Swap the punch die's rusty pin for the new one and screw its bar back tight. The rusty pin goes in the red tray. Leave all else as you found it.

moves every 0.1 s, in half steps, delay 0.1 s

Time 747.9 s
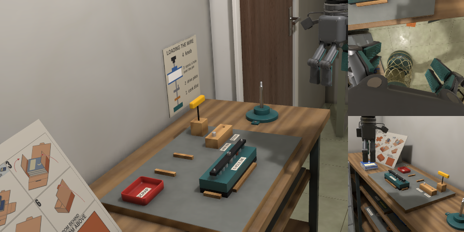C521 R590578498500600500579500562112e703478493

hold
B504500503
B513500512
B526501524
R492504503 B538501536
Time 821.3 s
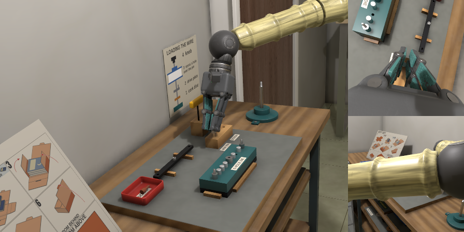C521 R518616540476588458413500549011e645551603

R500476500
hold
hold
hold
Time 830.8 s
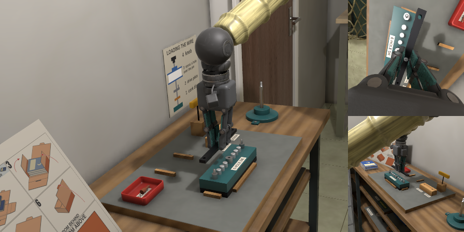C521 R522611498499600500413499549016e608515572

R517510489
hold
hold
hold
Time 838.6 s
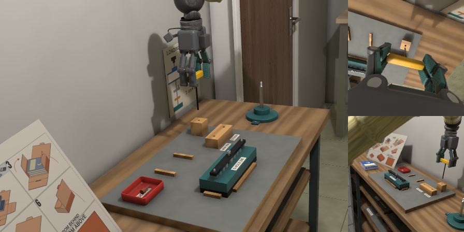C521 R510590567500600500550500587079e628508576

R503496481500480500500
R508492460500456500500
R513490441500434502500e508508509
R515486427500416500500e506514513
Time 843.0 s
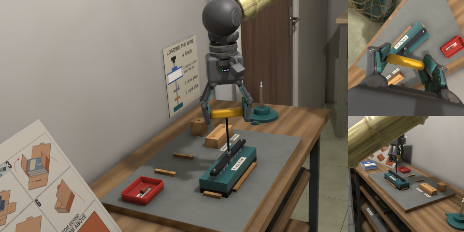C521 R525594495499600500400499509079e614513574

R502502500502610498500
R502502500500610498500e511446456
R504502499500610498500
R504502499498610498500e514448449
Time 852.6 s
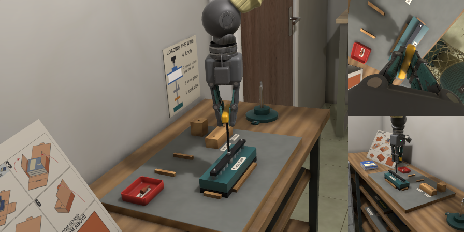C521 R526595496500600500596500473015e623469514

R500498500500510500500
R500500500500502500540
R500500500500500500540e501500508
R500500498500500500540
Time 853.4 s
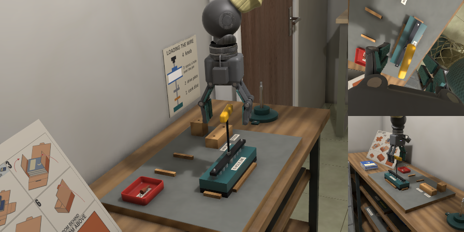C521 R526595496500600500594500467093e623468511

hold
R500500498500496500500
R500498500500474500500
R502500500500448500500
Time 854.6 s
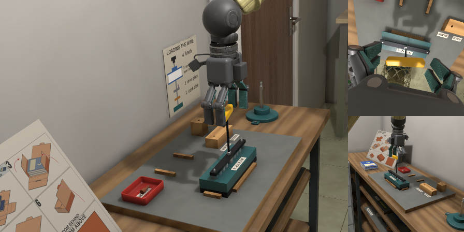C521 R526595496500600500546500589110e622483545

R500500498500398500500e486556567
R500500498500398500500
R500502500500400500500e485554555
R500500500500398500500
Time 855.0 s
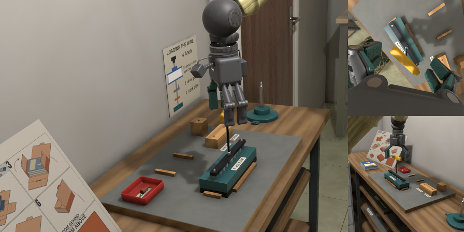C521 R526595496500600500470500595110e619495560

R500500500500398500500e485554547
R500500498500398500500
R500502498500398500500e484552537
R500500498500398500500
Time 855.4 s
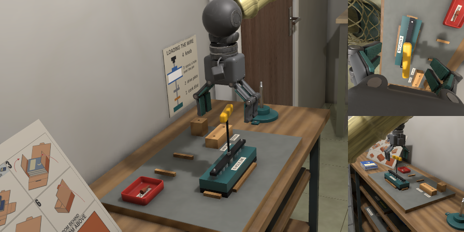C521 R526595496500600500412500547110e616507570

R500500500500398500500e485548531
R502500500500398500500
R500500500500398500500e484546527
R500500498500398500500
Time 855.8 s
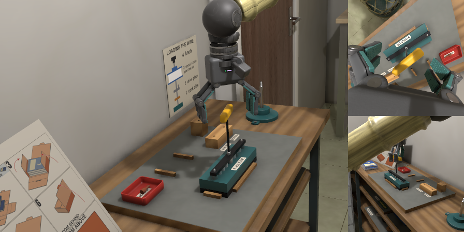C521 R526594496500600500404500471110e613517577

R500502498500398500500e483544519
R500500498500402500500
R500500500500420500500e488534514
R500500500500442500500
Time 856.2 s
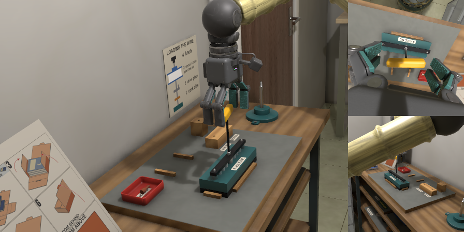C521 R526594496500600500449500414110e610526581

R500500498500470500500
R500500498500490500500
hold
hold
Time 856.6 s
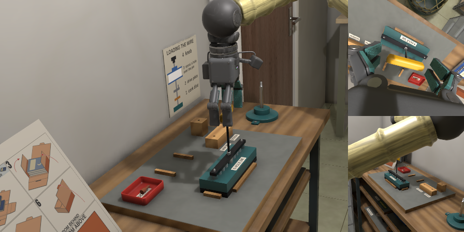C521 R526594496500600500468500405110e609529583

R502498498500502500460
R502498498500502500460
R500500498500500500460
R500500500500500500460
R500502500500500500490
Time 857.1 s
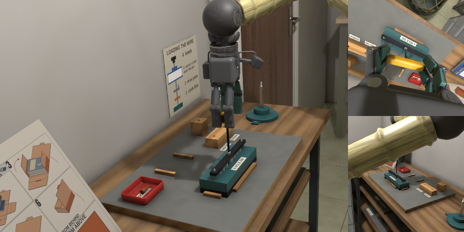C521 R526594496500600500467500406079e609529583

R500502500500500500490
R500502500500504500490
R500502500500528500500e501494496
R500504498500556500500
R500504498502582500500e508470487
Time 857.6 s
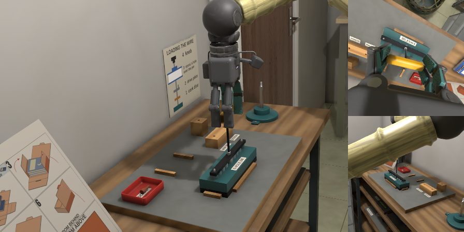C521 R526594496500600500459500409079e610528582

R498504498502600500500
R498504500500610498500e513456478
R500504500500612500500
R500504500500610500500e514454473
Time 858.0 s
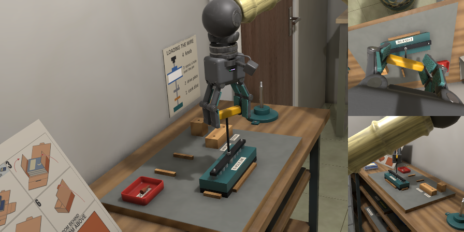C521 R525594496500600500410500457079e612520578

R500504500502610498500
R500504502502610498500e511452466
R500504500500610498500
R500504500500610498500e514448459
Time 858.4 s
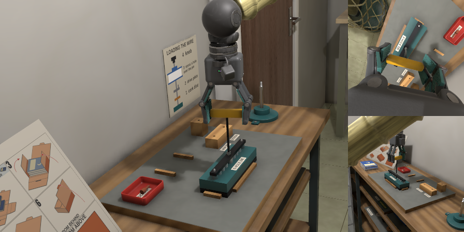C521 R525594496500600500407500538079e615510572

R500502500500610498500
R500502500500610498500e514444451
R502502500502610500500e512446447
R502502500502610500500
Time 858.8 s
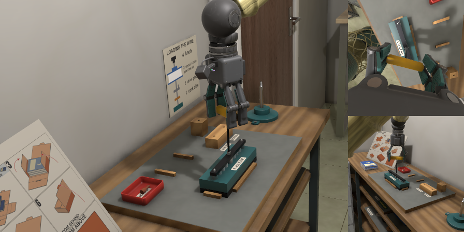C521 R525595496500600500466500594079e618498562

R500502500500610498500e514442433
R500502500500610498500
R500502500500610500500e510444421
R502502500502610500500
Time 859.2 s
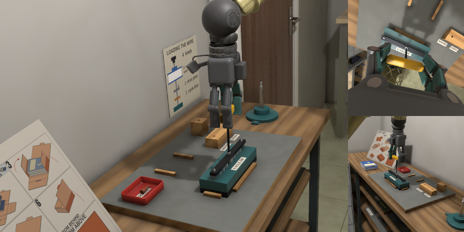C521 R525595496500600499546501589079e621486548

R502502500502608500509e507448408
R500502500502608498500
R500500500502606498500e502456398
R500498498500590500500
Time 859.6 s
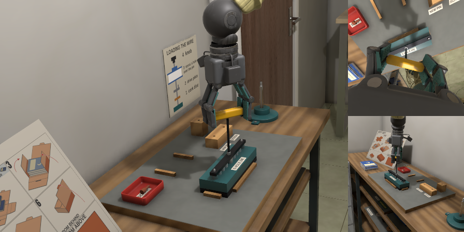C521 R526595496500600500597500526080e623474529

R500498498500570500500
R500498500500546500500
R500498500500526500500
hold
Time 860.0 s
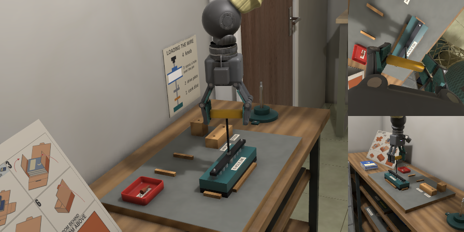C521 R526595496500600500596500471079e623469513

R500498500500502500530
hold
R500500500
hold
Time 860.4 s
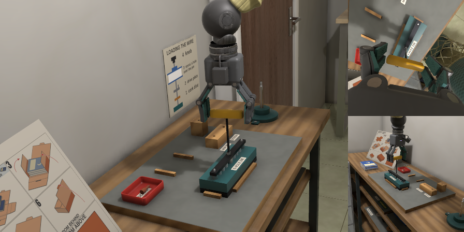C521 R526595496500600500594500467102e623468511

R500500500500496500500
R500500500500474500500e501510532
R502500500500448500500
R502502502500422500500e500526579
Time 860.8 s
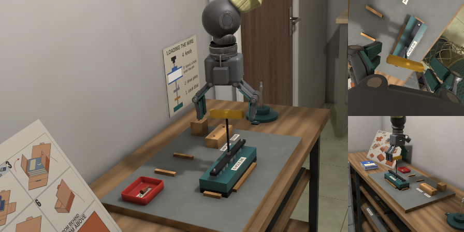C521 R526595496500600500597500475109e623469514

R500500500500406500500
R500500498500400500500e495542596
R500500498500398500500
R500500500500398500500e492552588
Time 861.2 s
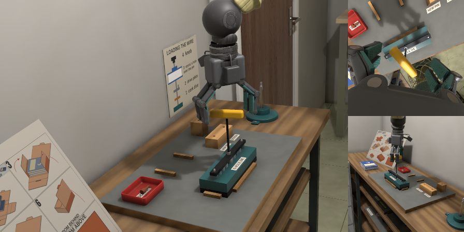C521 R526595496500600500592500540110e623476533

R500500500500398500500
R500500500500398500500e488554577
R500500500500398500500
R500500500500398500500e486554565
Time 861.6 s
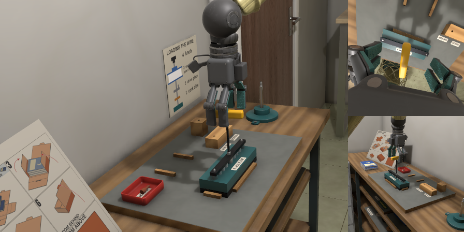C521 R526595496500600500537500593110e621487551

R500500498500398500500
R500500498500398500500e484556553
R500500498500398500500
R500502500500398500500e485554545
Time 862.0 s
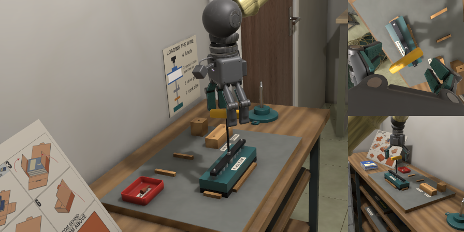C521 R526595496500600500461500592110e618499563

R500500500500398500500
R502500498500398500500e484550537
R502500498500398500500
R500502500500398500500e484548529
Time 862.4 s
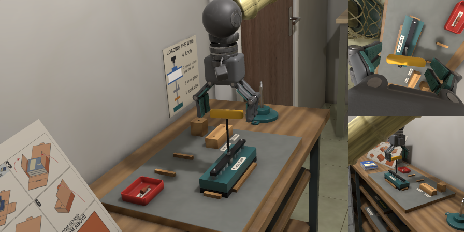C521 R526595496500600500407500538110e615510573

R500500500500398500500
R500500498500398500500e484546525
R500500498500398500500
R500500498500398500500e485544521
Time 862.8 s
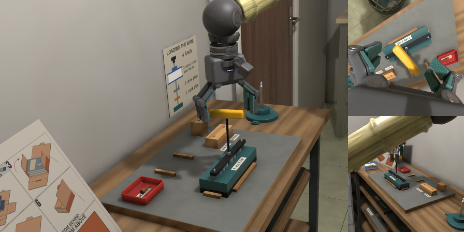C521 R526595496500600500407500462110e612520579

R500500500500402500500
R500500500500420500500e488534514
R500500498500442500500
R500500498500470500500
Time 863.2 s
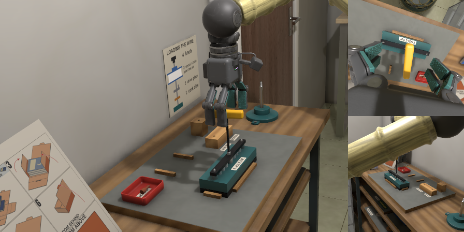C521 R526595496500600500454500411109e609529583

hold
R500500500500500500500
hold
R500500498
R499498496
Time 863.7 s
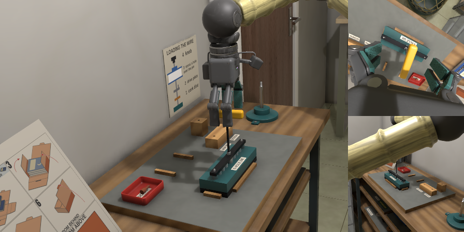C521 R526595496500600500467500406109e609530583

R499498494500500500460
R499500494500500500460
R500500498500500500460
R500500500500500500460
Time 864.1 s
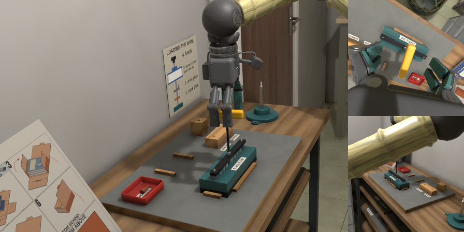C521 R525595495500600500467500406100e608530583

R500500500500500500460
R500500498500500500460
R500500498500500500460
R500500500500500500470
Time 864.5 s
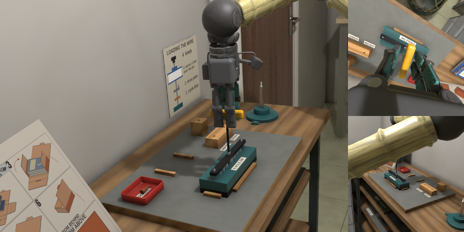C521 R525595495500600500467500406030e608530583

hold
hold
R500500498500504500500
R500500498500528500500e501494496
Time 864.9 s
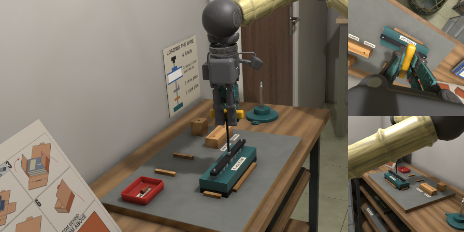C521 R525595495500600500467500406015e608530583

R500500498500556500500
R500502500500582500500e510470486
R500502500500600500500
R500502500500608500500e513458480
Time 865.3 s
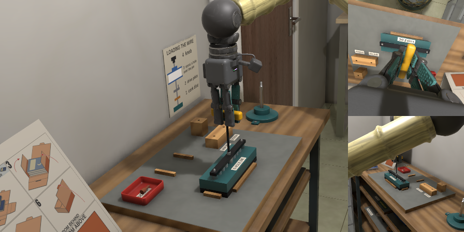C521 R525595495500600500434500425015e610525581

R500502500500610500500
R500502500500610500500e514456475
R502502500500610500500
R500502500500610498500e513452468
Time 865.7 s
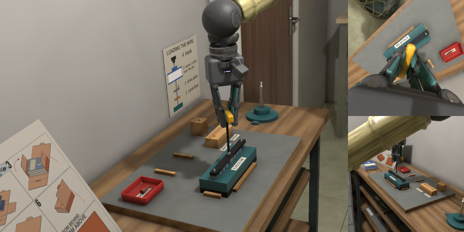C521 R525595495500600500400500498014e613516576

R500500500502610498500
R500500500502610498500e511448458
R502500500502610498500
R502500500502608498500e512446451
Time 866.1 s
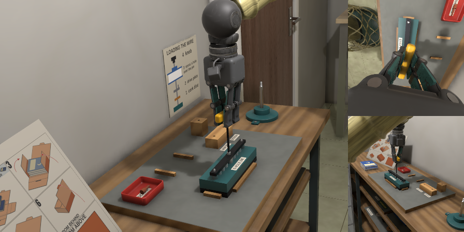C521 R525595496499600500431500572014e616505568

R502500500502610498500
R502500500500610498500e513442441
R502500498500610498500
R502500498500610498500e511444429
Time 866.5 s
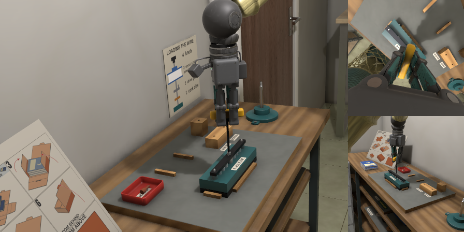C521 R525595496499600500507500600014e620492557

R502500498500610498500
R502500498500608498500e509446418
R502500498500608498509e506450414
R500500498500610500500
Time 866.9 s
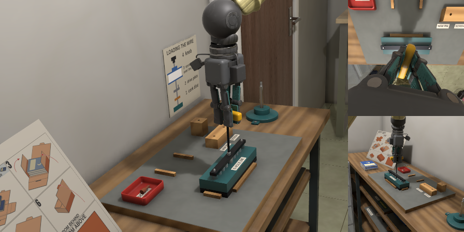C521 R526595496500600500578500562014e622480540

R500500500500606500500e505456402
R500498500502590500500
R500498502502572500500e501476431
R500498500500546500500
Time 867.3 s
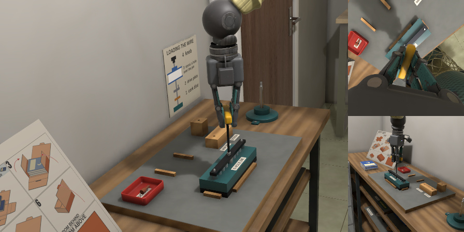C521 R526595496500600500600500490015e623471520

R500498500500524500500
R500498500500510500500
R500498498500502500540
R500500498500500500540
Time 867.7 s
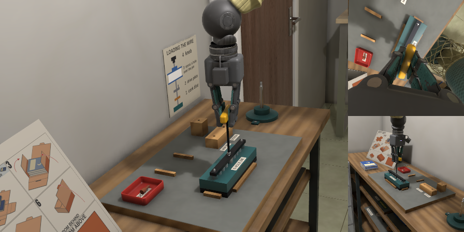C521 R526595496500600500594500467015e623469514

R500500500500500500540
R500500500500500500540
R500500500500500500540
R500500500500500500537
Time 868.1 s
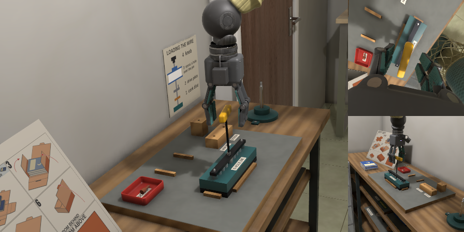C521 R526595496500600500594500467073e623469514

hold
hold
R500500498500494500500
R500500498500474500500
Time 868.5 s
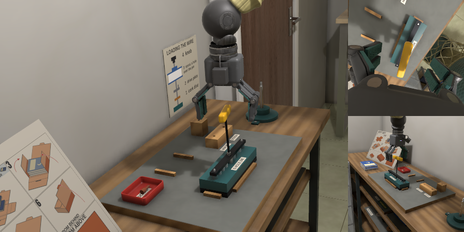C521 R526595496500600500594500467110e623469514

R500500500500448500500
R500500502500424500500e500526577
R500500502500406500500
R502500500500400500500e495544596
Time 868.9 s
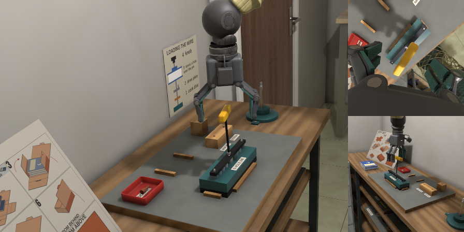C521 R526595496500600500600500503110e623472524

R500500498500398500500
R500500500500398500500e492550586
R500500500500400500500
R500500500500400500500e490554575
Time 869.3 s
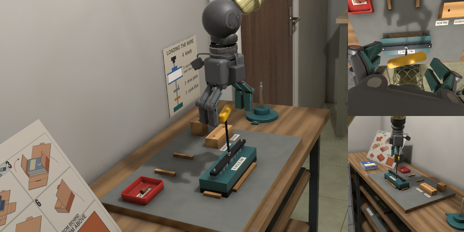C521 R526595496500600500570500572110e622482543

R500500498500398500500
R500500500500398500500e486556563
R500500500500398500500
R500500500500398500500e486554553
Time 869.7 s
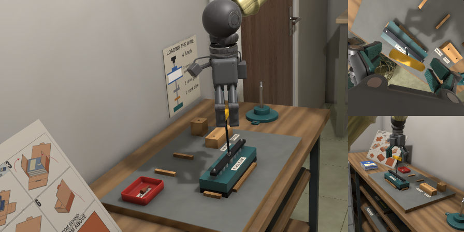C521 R526595496500600500500500600110e619494558

R502500498500400500500
R502500498500400500500e485554543
R500500498500402500500
R500500500500420500500
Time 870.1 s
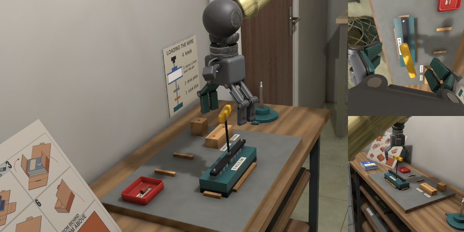C521 R526595496500600500430500571110e617505569

R500500500500442500500e491528520
R500500498500468500500
hold
R500500498
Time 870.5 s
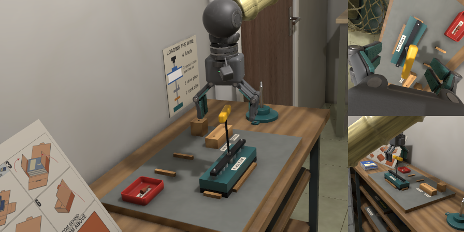C521 R526595496500600500406500533110e615512573

hold
hold
hold
R496500503
R491500506500500500460
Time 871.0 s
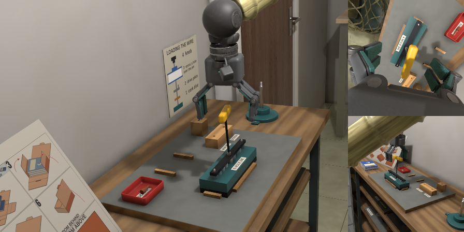C521 R526595496500600500406500533110e615512573

R492500503500500500460
R498500500500500500460
R500498500500500500460
R500498500500500500460
